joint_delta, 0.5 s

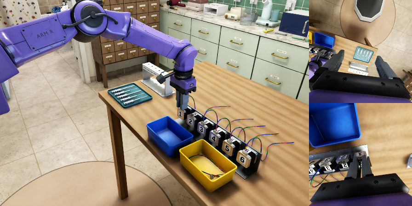R joints 105 -5 -27 49 51 -71 9, 659 -322 90, 3 0 -100, 15 99 0, 13. L joints 151 -10 44 73 15 -96 75, 463 -60 381, 0 0 -100, 0 100 0, 94. Torso joints 763. Camera 59 -841 578, 57 64 -52, 74 -67 -1

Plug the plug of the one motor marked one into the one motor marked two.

R514499499503501488505487 L498499500498500499500500
